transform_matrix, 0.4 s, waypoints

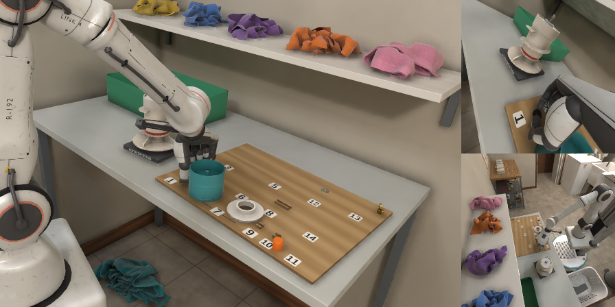R 514 173 10, 3 2 -100, 64 77 4, 8, tips 24 44 155, 25 85 158, 9 62 96, -14 58 85, -30 57 77. Base. Camera 19 -666 572, 54 71 -44, 82 -57 8
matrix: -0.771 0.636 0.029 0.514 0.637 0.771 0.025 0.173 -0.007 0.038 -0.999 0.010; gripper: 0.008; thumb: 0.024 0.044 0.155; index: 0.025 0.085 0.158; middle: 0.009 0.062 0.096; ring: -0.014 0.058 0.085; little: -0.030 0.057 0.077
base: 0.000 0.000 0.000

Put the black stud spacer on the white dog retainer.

matrix: -0.771 0.636 0.032 0.514 0.637 0.770 0.025 0.174 -0.009 0.040 -0.999 0.027; gripper: 0.000; thumb: 0.025 0.048 0.153; index: 0.026 0.081 0.155; middle: 0.009 0.062 0.093; ring: -0.014 0.058 0.082; little: -0.030 0.057 0.076
base: 0.001 0.000 0.000
